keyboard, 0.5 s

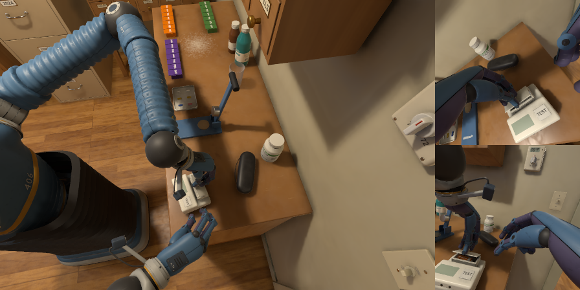R -48 611 103, 21 68 70, 88 -44 17, 21, tips 15 23 145, 23 60 143, 6 59 142, -8 31 70. L -54 679 220, -15 98 -15, -89 -20 -40, 6, tips 15 -30 144, 23 -51 142, 6 -51 142, -10 -46 137. Camera 765, 1 88 47, 100 -1 0

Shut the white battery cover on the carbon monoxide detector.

L> a10 f6 s4 i7 l16 x6 middle 0 1 -1
